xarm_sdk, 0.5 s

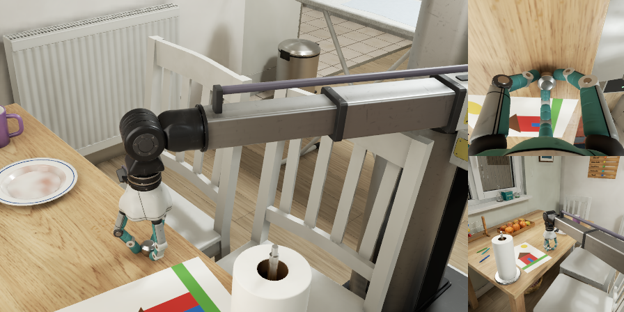R -326 -804 17, -1 1 -100, 59 81 0, 29, tips 0 -21 146, 20 12 146, -21 11 146. Camera 361 -1255 718, -61 60 -52, 68 74 4
arm.set_servo_cartesian([-326.2, -803.6, 17.3, 179.8, -0.6, 144.1])
arm.set_gripper_position(172)
arm.move_thumb(0.0, -21.0, 145.9)
arm.move_index(19.7, 11.6, 146.4)
arm.move_middle(-20.5, 10.8, 146.4)

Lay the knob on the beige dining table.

arm.set_servo_cartesian([-325.9, -802.8, 17.1, 184.1, 0.3, 143.7])
arm.set_gripper_position(298)
arm.move_thumb(0.0, -34.2, 146.0)
arm.move_index(30.1, 17.6, 146.0)
arm.move_middle(-29.7, 17.4, 146.2)
